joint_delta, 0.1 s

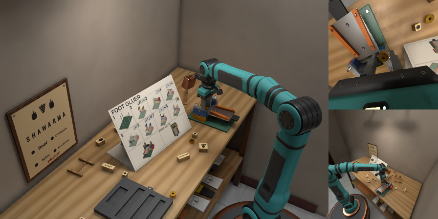R joints 32 -8 111 0 77 -20, 493 -268 109, 0 0 -100, 21 98 0, 36. Base. Camera -43 1081 1110, 41 -70 -58, -86 -51 2

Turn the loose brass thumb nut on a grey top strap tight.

R500501500500500500478 B500500500
